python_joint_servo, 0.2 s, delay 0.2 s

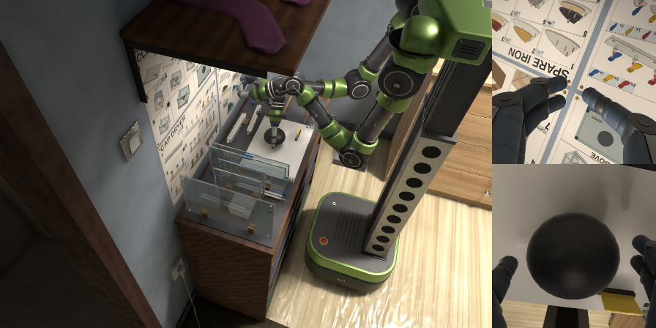R joints -25 16 83 39 -90 103, 502 55 892, 1 1 -100, 25 -97 0, 122, tips 0 -71 145, 12 69 147, -12 69 146. L joints -10 3 130 -24 -72 -69, 626 132 1197, 85 -43 -31, 35 89 -29, 16, tips 0 17 146, 12 -16 147, -12 -16 147. Torso joints 709. Base. Camera 185 1222 2105, 23 -60 -76, -93 -36 0
right.servo_j([-0.440, 0.274, 1.454, 0.686, -1.566, 1.806])
right.gripper.move(0.122)
right.move_thumb(0.000, -0.071, 0.145)
right.move_index(0.012, 0.069, 0.147)
right.move_middle(-0.012, 0.069, 0.146)
left.servo_j([-0.168, 0.059, 2.272, -0.418, -1.260, -1.210])
left.gripper.move(0.016)
left.move_thumb(0.000, 0.017, 0.146)
left.move_index(0.012, -0.016, 0.147)
left.move_middle(-0.012, -0.016, 0.147)
torso.move(0.709)
base.move(0.000, 0.000, 0.000)

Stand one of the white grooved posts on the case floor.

right.servo_j([-0.440, 0.276, 1.496, 0.686, -1.600, 1.834])
right.move_thumb(0.000, -0.070, 0.145)
